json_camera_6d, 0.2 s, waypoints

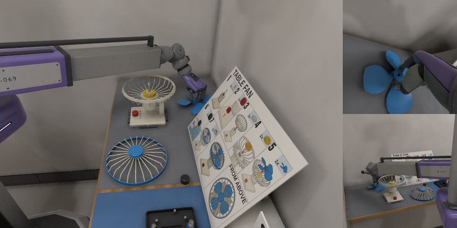R 115 -65 1024, -1 79 61, 87 31 -39, 9, tips 16 26 121, 15 68 123, 7 32 74, -8 28 67, -17 30 58. Camera 596, 1 -79 -61
{"arm": {"position": [0.115, -0.065, 1.024], "rotation": [0.498, -0.523, 0.691, 0.867, 0.314, -0.388], "gripper": 0.009, "thumb": [0.016, 0.026, 0.121], "index": [0.015, 0.068, 0.123], "middle": [0.007, 0.032, 0.074], "ring": [-0.008, 0.028, 0.067], "little": [-0.017, 0.030, 0.058]}}

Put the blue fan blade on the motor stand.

{"arm": {"position": [0.115, -0.066, 1.024], "rotation": [0.499, -0.523, 0.691, 0.867, 0.314, -0.388], "gripper": 0.000, "thumb": [0.016, 0.040, 0.117], "index": [0.017, 0.053, 0.120], "middle": [0.007, 0.032, 0.071], "ring": [-0.008, 0.028, 0.064], "little": [-0.016, 0.031, 0.058]}}
